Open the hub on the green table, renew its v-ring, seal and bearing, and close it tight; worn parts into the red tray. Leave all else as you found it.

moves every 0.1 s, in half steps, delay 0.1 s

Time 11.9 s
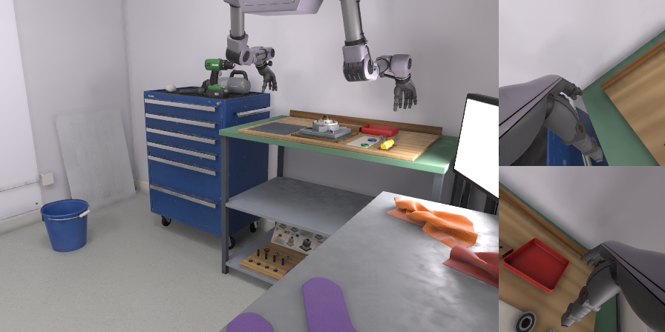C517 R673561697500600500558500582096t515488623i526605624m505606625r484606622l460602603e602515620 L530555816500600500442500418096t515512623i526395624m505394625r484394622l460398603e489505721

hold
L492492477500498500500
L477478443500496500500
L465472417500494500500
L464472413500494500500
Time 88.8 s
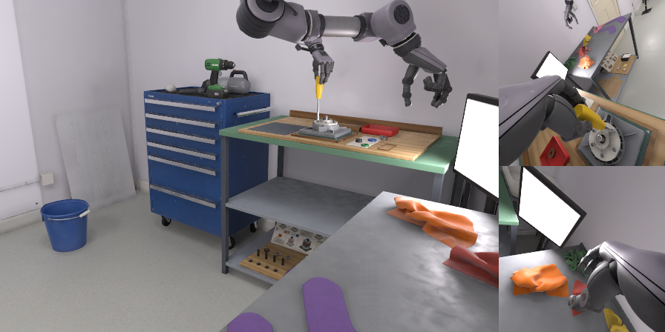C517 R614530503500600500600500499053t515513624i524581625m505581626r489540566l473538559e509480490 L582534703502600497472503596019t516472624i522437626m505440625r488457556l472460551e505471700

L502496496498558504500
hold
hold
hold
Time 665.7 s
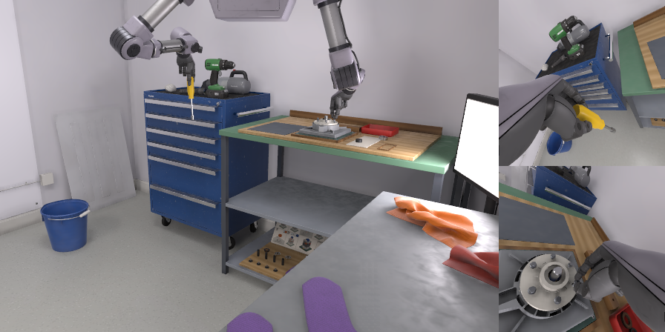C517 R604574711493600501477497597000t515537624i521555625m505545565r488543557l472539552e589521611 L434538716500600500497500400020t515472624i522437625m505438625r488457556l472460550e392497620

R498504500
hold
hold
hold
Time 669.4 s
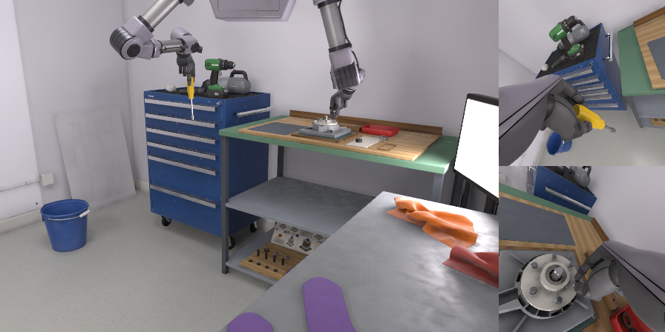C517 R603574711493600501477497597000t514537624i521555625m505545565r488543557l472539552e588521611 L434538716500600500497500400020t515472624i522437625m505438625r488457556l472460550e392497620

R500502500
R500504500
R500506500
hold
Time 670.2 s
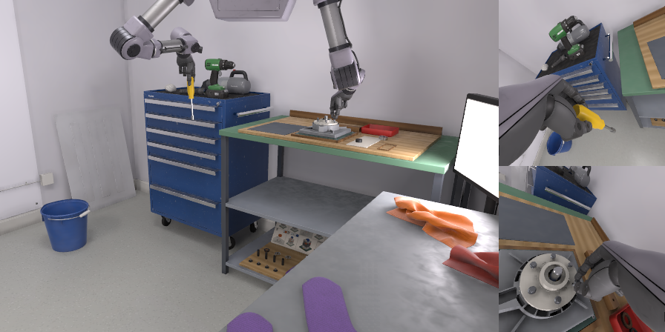C517 R604574711493600502477497597000t514537624i521555625m505545565r488543557l472539552e588521611 L434538716500600500497500400020t515472624i522437625m505438625r488457556l472460550e392497620

hold
R498500500
hold
hold
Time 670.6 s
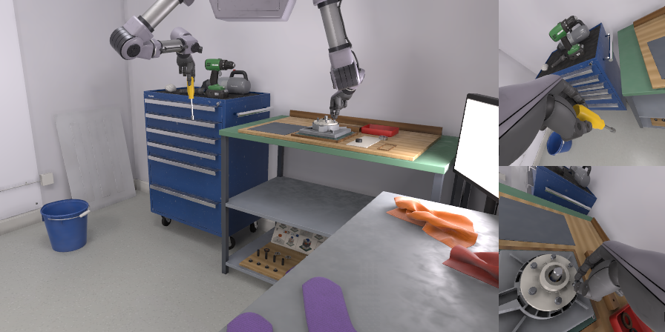C517 R603574711493600501477497597000t514537624i521555625m505545565r488543557l472539552e588521611 L434538716500600500497500400020t515472624i522437625m505438625r488457556l472460550e392497620

hold
R500502500
R500504502
R500504500
R498504500
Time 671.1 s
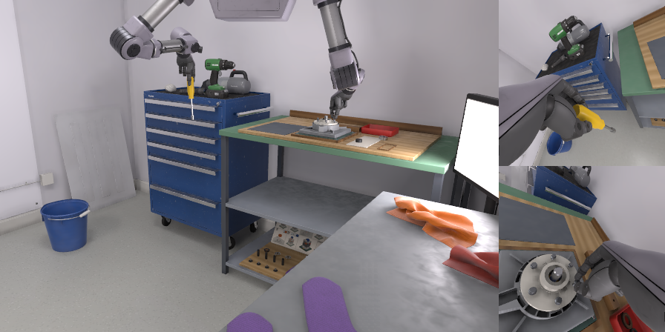C517 R603574711493600502477497597000t514537624i521555625m505545565r488543557l472539552e588521611 L434538716500600500497500400020t515472624i522437625m505438625r488457556l472460550e392497620

hold
hold
hold
R500502498
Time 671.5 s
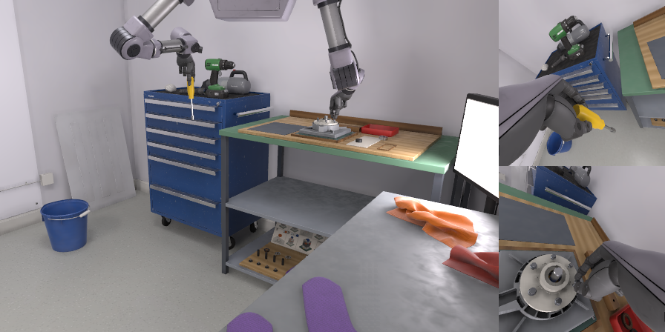C517 R603574711493600502477497597000t514537624i521555625m505545565r488543557l472539552e588521611 L434538716500600500497500400020t515472624i522437625m505438625r488457556l472460550e392497620

R500498498
R500496500
R502496502
R502494502
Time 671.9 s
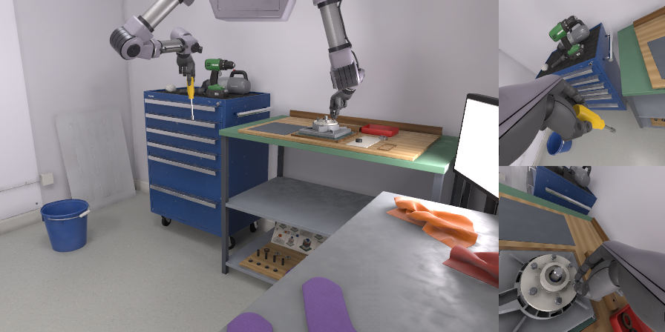C517 R603574711493600501476497597000t514537624i521555625m505545565r488543557l472539552e588521611 L434538716500600500497500400020t515472624i522437625m505438625r488457556l472460550e392497620

R502494500
hold
hold
hold
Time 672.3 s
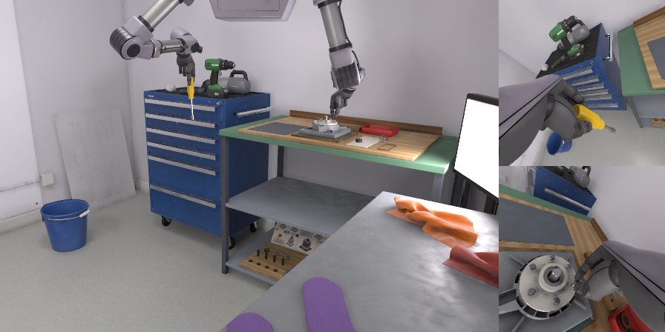C517 R603573711493600501476497597000t514537624i521555625m505545565r488543557l472539552e589521611 L434538716500600500497500400020t515472624i522437625m505438625r488457556l472460550e392497620

R500502500
R500504500
R500506500
R500506500
R498506500
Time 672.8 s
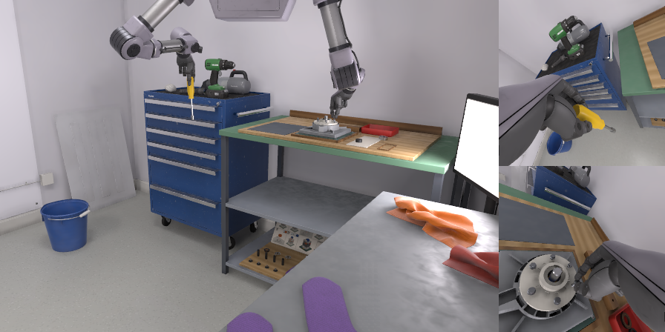C517 R604574711493600501477497597000t514537624i521555625m505545565r488543557l472539552e589521611 L434538716500600500497500400020t515472624i522437625m505438625r488457556l472460550e392497620

R498504500
R500504500
hold
hold
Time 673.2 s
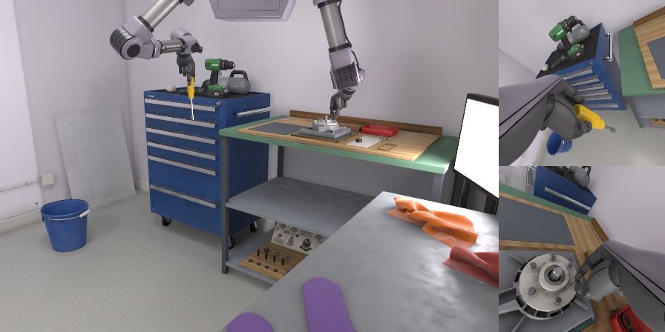C517 R604574711493600502477497597000t514537624i521555625m505545565r488543557l472539552e588521611 L434538716500600500497500400020t515472624i522437625m505438625r488457556l472460550e392497620

hold
R498504498
hold
R496504500
R496504502
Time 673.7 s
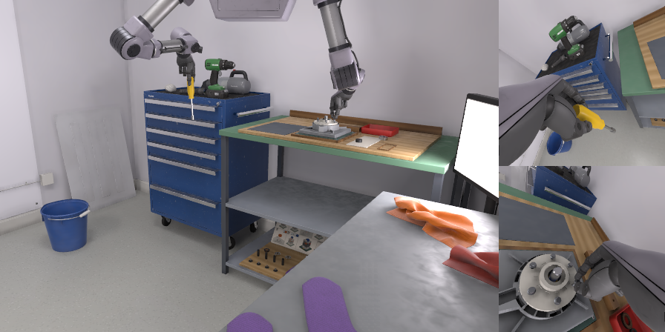C517 R603574711493600502477497597000t514537624i521555625m505545565r488543557l472539552e588521611 L434538716500600500497500400020t515472624i522437625m505438625r488457556l472460550e392497620

Rt503506498i500494497
hold
R500504498
R500502496
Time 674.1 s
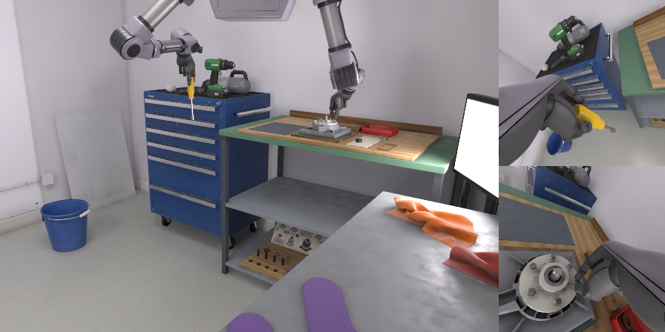C517 R603574711493600501477497597000t515537624i521555625m505545565r488543557l472539552e588521612 L434538716500600500497500400020t515472624i522437625m505438625r488457556l472460550e392497620

R500502494
R500502494
hold
hold
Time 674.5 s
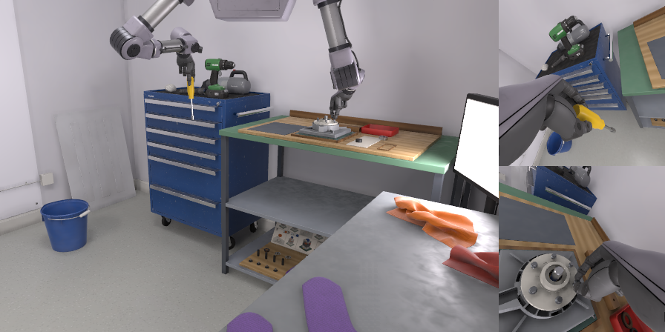C517 R603574711493600502477497597000t515537624i521555625m505545565r488543557l472539552e588521611 L434538716500600500497500400020t515472624i522437625m505438625r488457556l472460550e392497620

R500502500
R498502502
R496502504
R496502504
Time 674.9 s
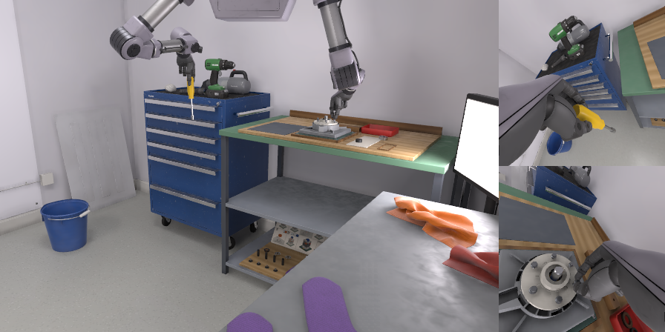C517 R603574711493600502477497597000t515537624i521555625m505545565r488543557l472539552e588521611 L434538716500600500497500400020t515472624i522437625m505438625r488457556l472460550e392497620

hold
hold
R500502500
R500502498
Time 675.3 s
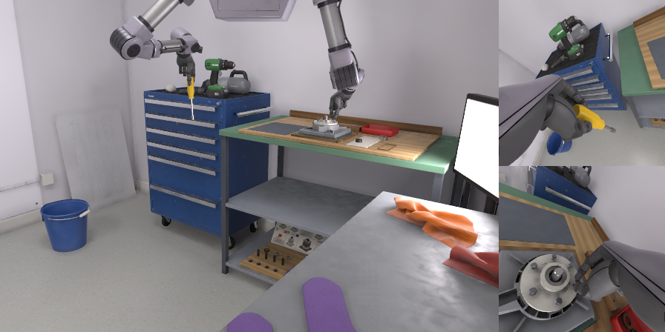C517 R603574711493600501477497597000t515537624i521555625m505545565r488543557l472539552e588521611 L434538716500600500497500400020t515472624i522437625m505438625r488457556l472460550e392497620

hold
hold
hold
hold
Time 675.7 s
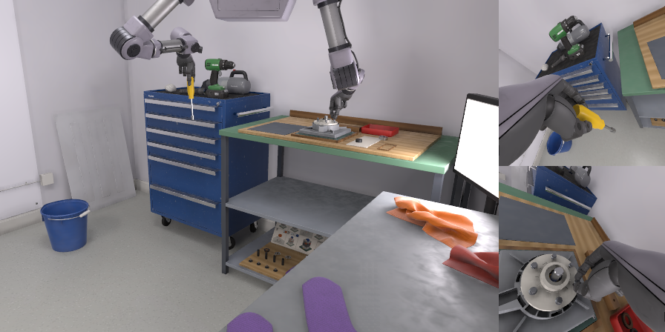C517 R603574711493600501477497597000t515537624i521555625m505545565r488543557l472539552e588521611 L434538716500600500497500400020t515472624i522437625m505438625r488457556l472460550e392497620

hold
R500502498t501507498i500495498
R502502496
hold
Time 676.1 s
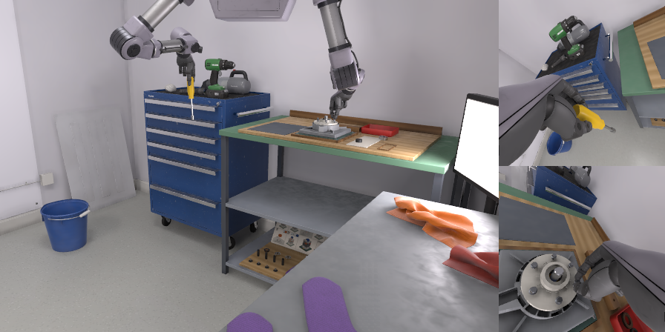C517 R603574711493600501477497597000t515537624i521555625m505545565r488543557l472539552e588521611 L434538716500600500497500400020t515472624i522437625m505438625r488457556l472460550e392497620

R500502498
R498502500
R496502502
R496502504
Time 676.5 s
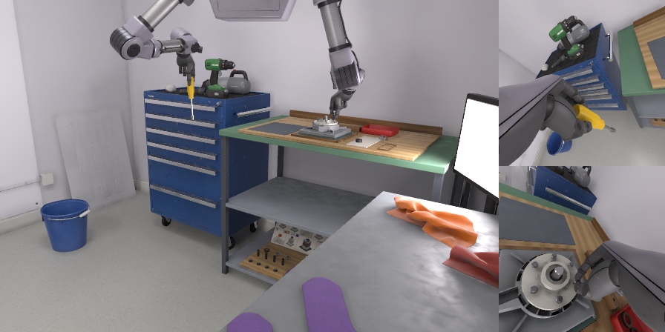C517 R603574711493600502477497597000t515538624i521556625m505545565r488543557l472539552e588521611 L434538716500600500497500400020t515472624i522437625m505438625r488457556l472460550e392497620

R496502504
hold
hold
R500502500
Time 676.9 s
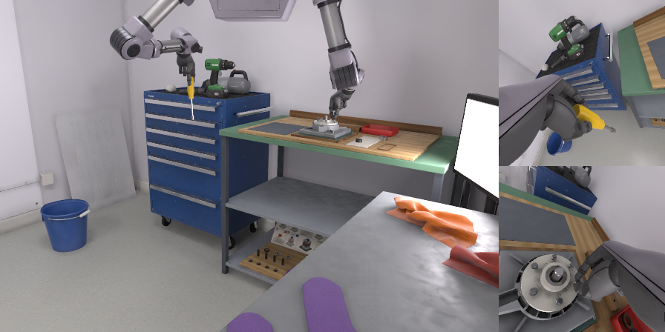C517 R603574711493600501477497597000t515538624i521556625m505545565r488543557l472539552e588521611 L434538716500600500497500400020t515472624i522437625m505438625r488457556l472460550e392497620

R500502498
R500502496
R502502496
R502502496
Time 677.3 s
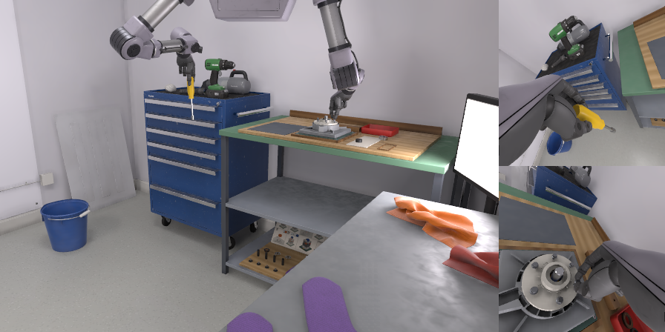C517 R603574711493600501476497597000t515538624i521556625m505545565r488543557l472539552e588521611 L434538716500600500497500400020t515472624i522437625m505438625r488457556l472460550e392497620

R500502498
R498502500
R498502504
hold
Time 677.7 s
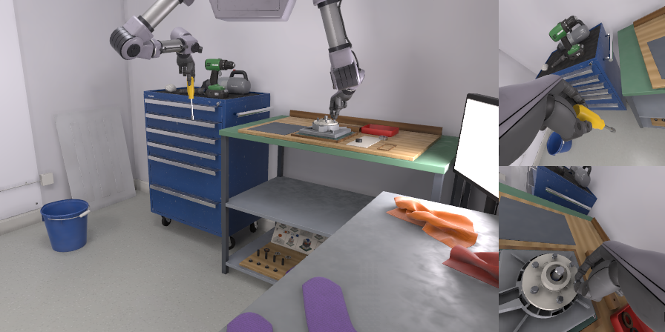C517 R603574711493600502477497597000t515538624i521555625m505545565r488543557l472539552e588521610 L434538716500600500497500400020t515472624i522437625m505438625r488457556l472460550e392497620

hold
hold
R500502500
R502502502
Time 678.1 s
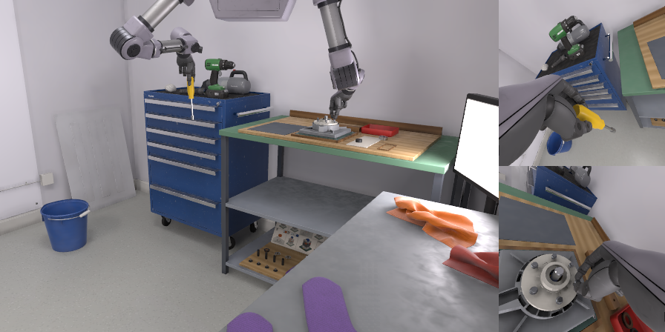C517 R603574711493600501477497597000t515538624i521555625m505545565r488543557l472539552e588521611 L434538716500600500497500400020t515472624i522437625m505438625r488457556l472460550e392497620

R500502504
R498502504
hold
hold
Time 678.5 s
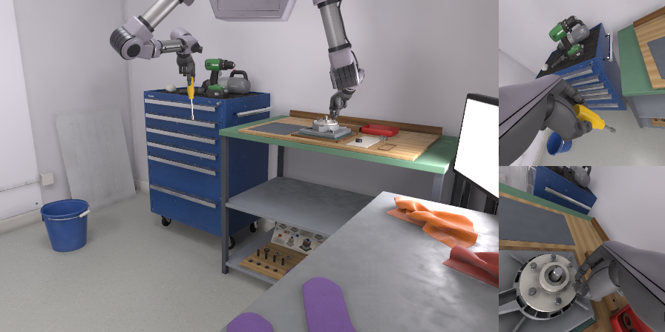C517 R603574711493600501477497597000t515538624i521555625m505545565r488543557l472539552e588521612 L434538716500600500497500400020t515472624i522437625m505438625r488457556l472460550e392497620

R500502500
R500502498
R502502496
R502502496
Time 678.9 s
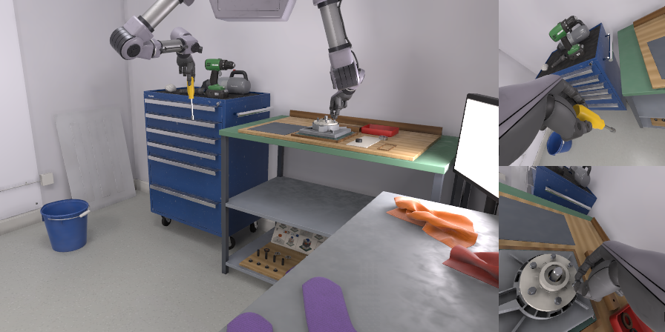C517 R603574711493600501477497597000t515538624i521556625m505545565r488543557l472539552e588521611 L434538716500600500497500400020t515472624i522437625m505438625r488457556l472460550e392497620

hold
hold
R498502500
R498502502
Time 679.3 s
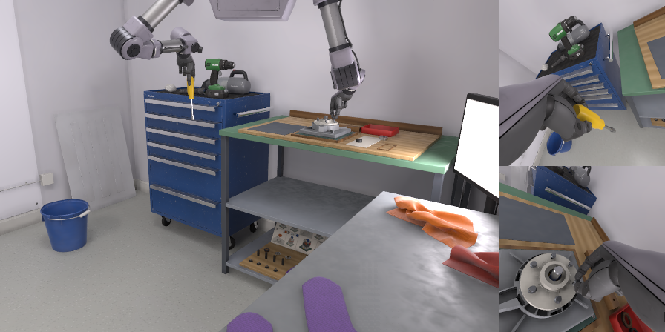C517 R604574711493600502477497597000t515538624i521556625m505545565r488543557l472539552e589521611 L434538716500600500497500400020t515472624i522437625m505438625r488457556l472460550e392497620

R498502504
R498502504
hold
R498502502
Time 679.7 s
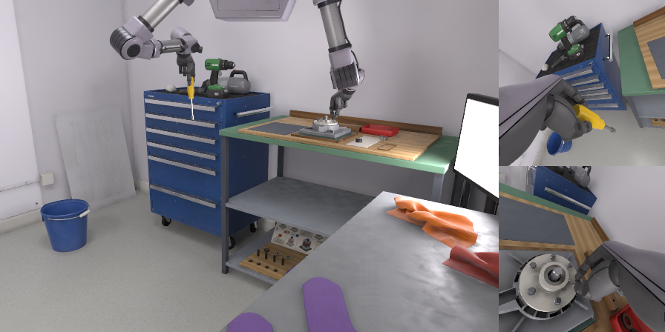C517 R603574711493600501477497597000t515538624i521555625m505545565r488543557l472539552e588521612 L434538716500600500497500400020t515472624i522437625m505438625r488457556l472460550e392497620

R500502500
R500502498
hold
hold
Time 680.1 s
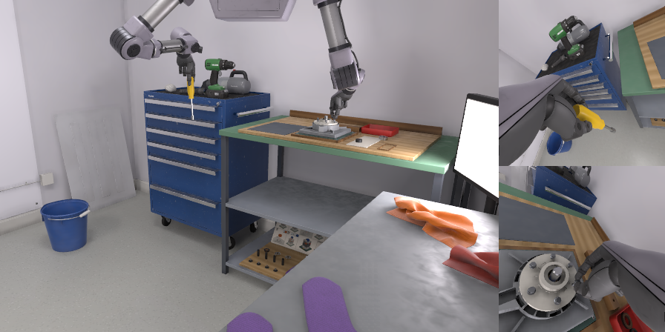C517 R604574711493600501476497597000t515538624i521555625m505545565r488543557l472539552e588521611 L434538716500600500497500400020t515472624i522437625m505438625r488457556l472460550e392497620

hold
Ri500496499
R500502500
R502502498
R502502496
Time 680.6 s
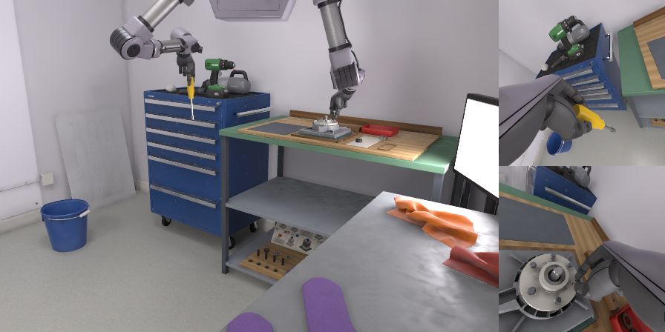C517 R604574711493600501477497597000t515538624i521556625m505545565r488543557l472539552e588521611 L434538716500600500497500400020t515472624i522437625m505438625r488457556l472460550e392497620

hold
hold
R500502500
R498502502
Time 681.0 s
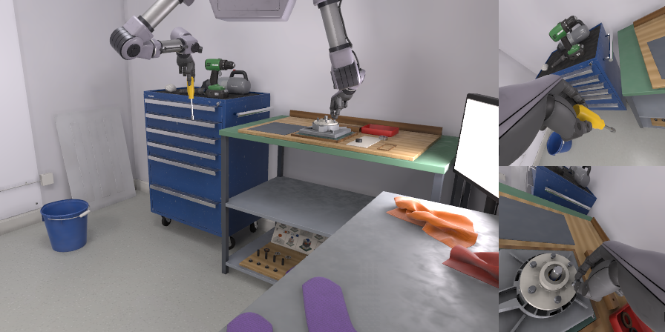C517 R604574711493600502477497597000t515538624i521556625m505545565r488543557l472539552e589521611 L434538716500600500497500400020t515472624i522437625m505438625r488457556l472460550e392497620

R498502504
R498502506
R498502504
hold
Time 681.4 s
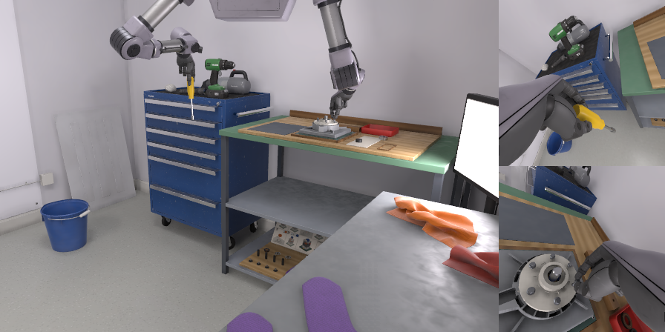C517 R604574712493600501477497597000t515538624i521556625m505545565r488543557l472539552e588521612 L434538716500600500497500400020t515472624i522437625m505438625r488457556l472460550e392497620

R500502498
hold
R502502496
R502502496
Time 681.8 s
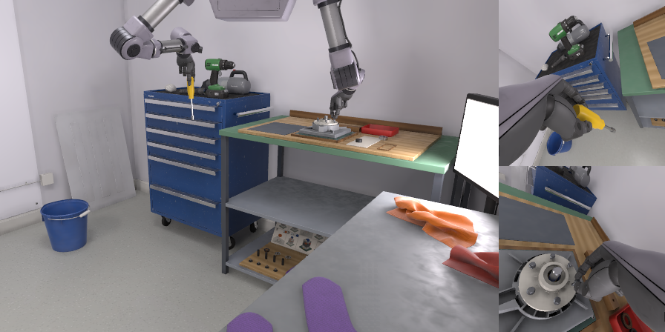C517 R604574711493600501476497597000t515538624i521556625m505545565r488543557l472539552e588521612 L434538716500600500497500400020t515472624i522437625m505438625r488457556l472460550e392497620

hold
hold
R500502500
R498504502
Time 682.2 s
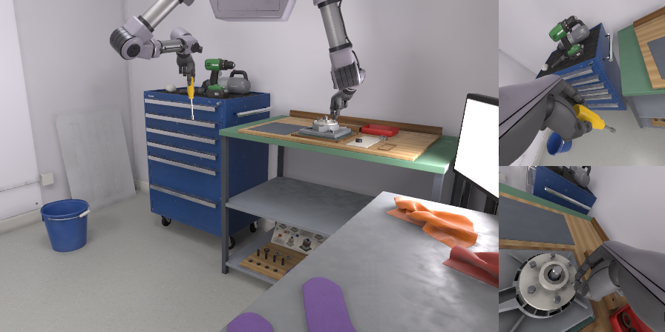C517 R604574711493600502477497597000t515538624i521556625m505545565r488543557l472539552e589521611 L434538716500600500497500400020t515472624i522437625m505438625r488457556l472460550e392497620

hold
hold
hold
R500500500
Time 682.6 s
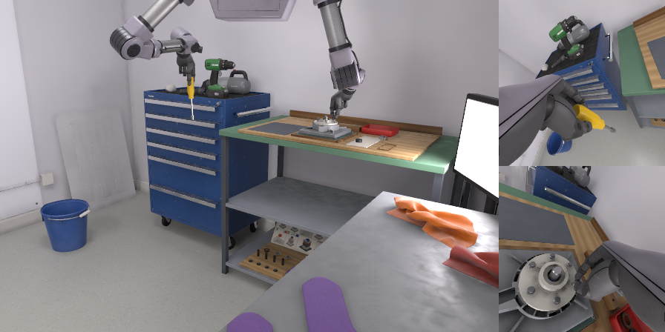C517 R604574711493600502477497597000t515538624i521556625m505545565r488543557l472539552e589521611 L434538716500600500497500400020t515472624i522437625m505438625r488457556l472460550e392497620

R500498500
R500496500
R502496502
R500498504
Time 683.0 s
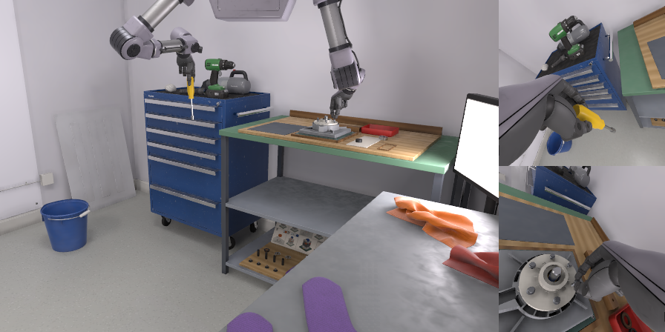C517 R604574711493600501477497597000t515538624i521556625m505545565r488543557l472539552e589521611 L434538716500600500497500400020t515472624i522437625m505438625r488457556l472460550e392497620

R496498506
R494500502
R492500498
R494500494
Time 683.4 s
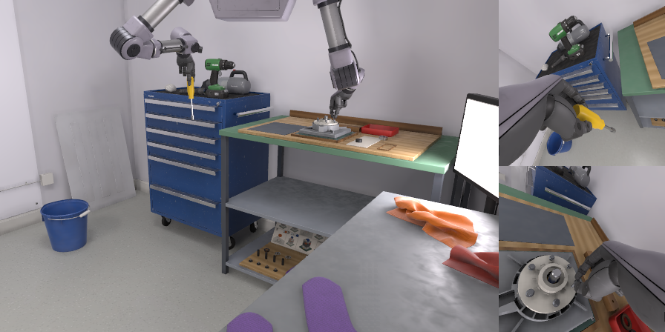C517 R603573712493600501476497597000t515538624i521556625m505545565r488543557l472539552e588521612 L434538716500600500497500400020t515472624i522437625m505438625r488457556l472460550e392497620

R498500492
R504500494
R506500496
R508500500
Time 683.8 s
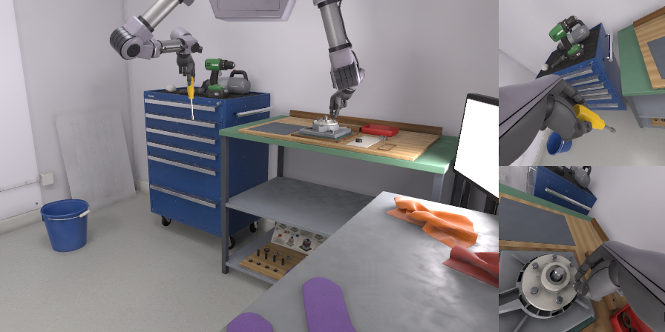C517 R603573710493600502476497597000t515538624i521556625m505545565r488543557l472539552e588521610 L434538716500600500497500400020t515472624i522437625m505438625r488457556l472460550e392497620

R508500502
R506500506
R500500508
R496500506i499494498
